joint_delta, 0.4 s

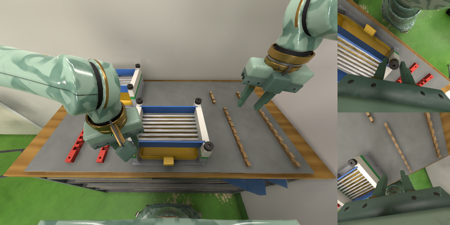R joints 129 57 -98 122 149 -117 122, 416 -240 218, 0 0 -100, -31 -95 0, 36. L joints 119 37 -95 140 134 -100 -24, 320 118 145, 0 0 -100, -40 92 0, 35. Torso joints 247. Base. Head 0 50. Camera 182 0 457, 64 0 -77, 0 -100 0

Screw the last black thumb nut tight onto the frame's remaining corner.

L598487405502483608942501 B500500500
